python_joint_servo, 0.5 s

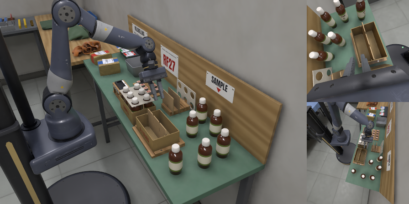R joints 18 23 94 -36 64 100, 417 -240 153, -11 -52 -85, -98 20 0, 20. Torso joints 420. Camera -135 -970 726, 49 68 -55, 79 -60 -5
arm.servo_j([0.316, 0.405, 1.640, -0.628, 1.117, 1.750])
arm.gripper.move(0.020)
torso.move(0.420)

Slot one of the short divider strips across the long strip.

arm.servo_j([0.097, 0.575, 1.423, -0.598, 1.271, 1.901])
